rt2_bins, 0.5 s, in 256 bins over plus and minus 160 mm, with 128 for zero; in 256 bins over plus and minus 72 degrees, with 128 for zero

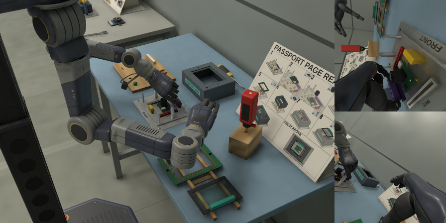R 422 -311 148, 48 48 -74, 53 52 67, 96, tips 15 -12 123, 21 106 124, 4 106 125, -13 107 122, -28 104 102. L 478 -1 37, 65 1 -76, -1 100 2, 39, tips 14 -10 124, 14 -82 125, 6 -45 63, -10 -43 56, -22 -42 51. Base. Camera -24 -1082 845, 32 74 -59, 90 -43 -6

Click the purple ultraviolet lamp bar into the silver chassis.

0 128 128 128 128 128 128 0 128 128 128 128 128 128 128 128 128 128 128 128 128 128 128 128 129 124 128 128 128 193 128 128 128 128 128 128 128 128 128 128 128 128 128 128 128 128 128 128
